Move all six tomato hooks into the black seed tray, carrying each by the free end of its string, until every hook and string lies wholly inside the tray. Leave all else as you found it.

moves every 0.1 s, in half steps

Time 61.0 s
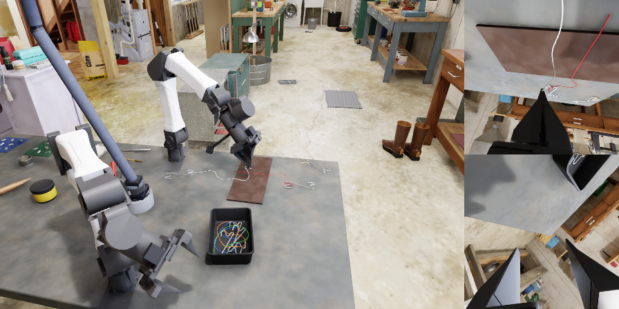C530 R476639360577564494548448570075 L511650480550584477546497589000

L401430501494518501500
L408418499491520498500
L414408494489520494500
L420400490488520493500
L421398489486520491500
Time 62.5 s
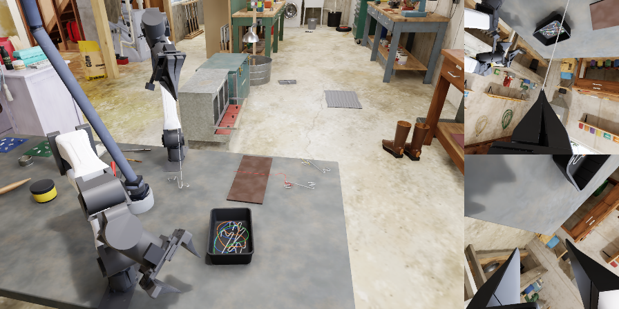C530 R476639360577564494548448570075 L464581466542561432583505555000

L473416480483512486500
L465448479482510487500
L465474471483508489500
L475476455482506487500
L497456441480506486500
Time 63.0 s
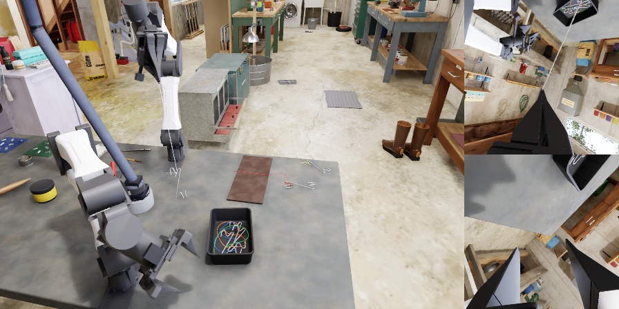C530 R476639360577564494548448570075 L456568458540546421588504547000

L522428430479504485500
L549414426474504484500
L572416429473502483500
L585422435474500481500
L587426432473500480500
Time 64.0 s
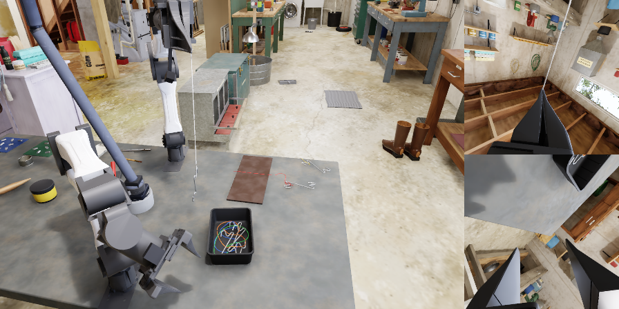C530 R476639360577564494548448570075 L486542422546501411589501546000

L572506417482500487500
L575502440483500489500
L572488461486500489500
L548488480492500491500
L523492488495502493500
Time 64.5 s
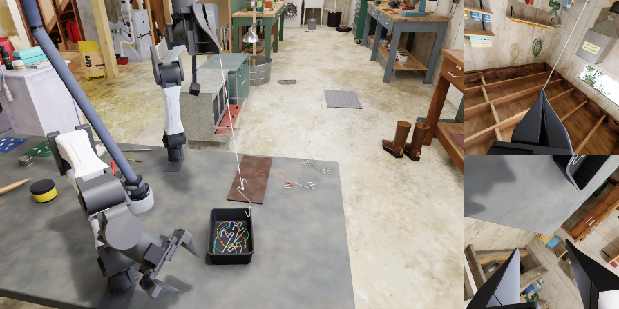C530 R476639360577564494548448570075 L501540410547487413588501547000

hold
hold
hold
hold
hold
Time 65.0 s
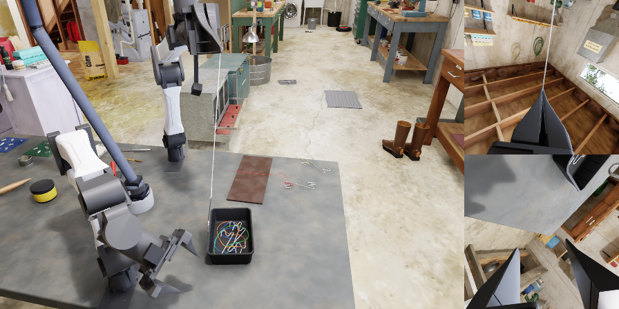C530 R476639360577564494548448570075 L501539409546485412589501546000

hold
hold
hold
hold
hold
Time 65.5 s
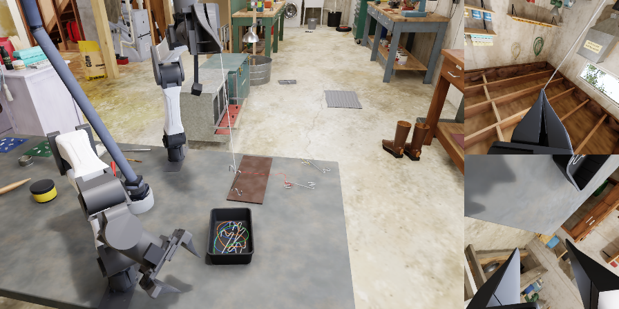C530 R476639360577564494548448570075 L501539409546485412589501546000

hold
hold
hold
L496504483501500498500
L485508472
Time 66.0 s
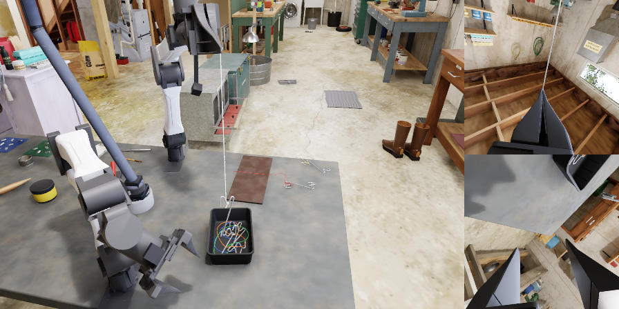C530 R476639360577564494548448570075 L501540409546486412589501546000

L476506475501500498500
L466502490
L467502509
L474504528
L487496547500500497500
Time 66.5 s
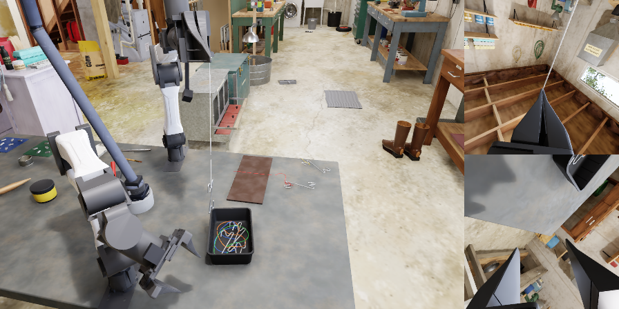C530 R476639360577564494548448570075 L495543407545488412589501546000

L501488555
L515484551497500497500
L530488536498498499500
L535496508500498500500
L531502484502498501500
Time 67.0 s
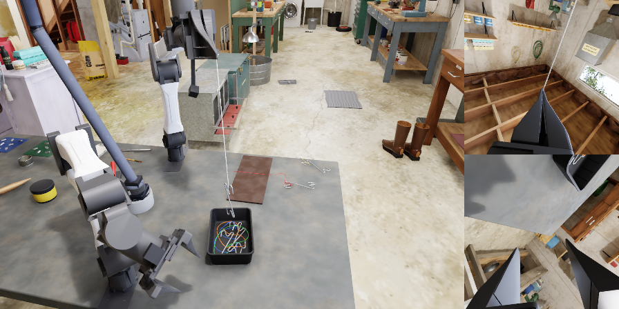C530 R476639360577564494548448570075 L499544415546489412589500546000

L524504465502498501500
L513510459
L510512469503498503500
hold
hold
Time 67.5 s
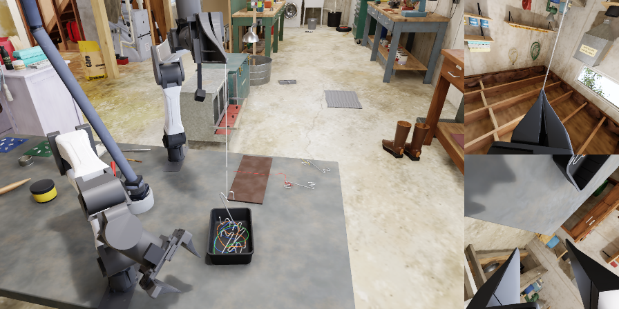C530 R476639360577564494548448570075 L503545409547490412588500548000

L495500493
hold
hold
hold
hold
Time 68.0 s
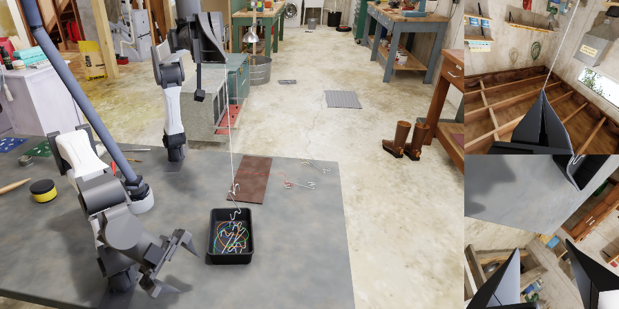C530 R476639360577564494548448570075 L502544409547490412588500547000

hold
hold
hold
hold
hold
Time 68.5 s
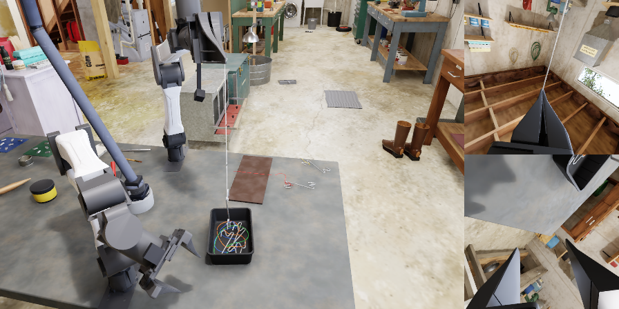C530 R476639360577564494548448570075 L502544409547490412588500547000

hold
hold
L500502484
L503504474
L506502474497500500500
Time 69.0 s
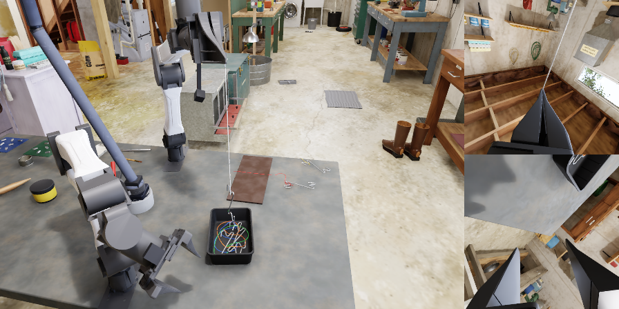C530 R476639360577564494548448570075 L503544407547490412588500547000

L509504479
L513508482
L512514479497502500500
L507510472494504498500
L502508466493502496500
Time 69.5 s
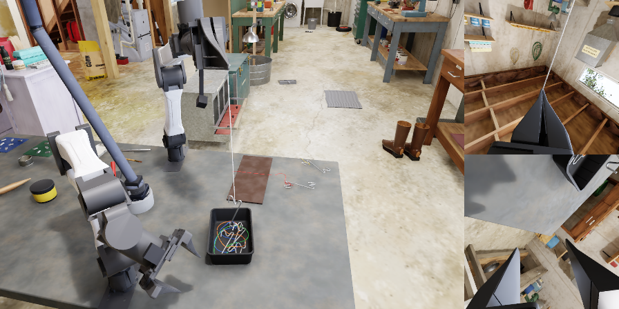C530 R476639360577564494548448570075 L504546403546488412589500546000

L500502459491500495500
L497502456493500496500
L494532464506502502500
L495560481516500508500
L499566504522498511500
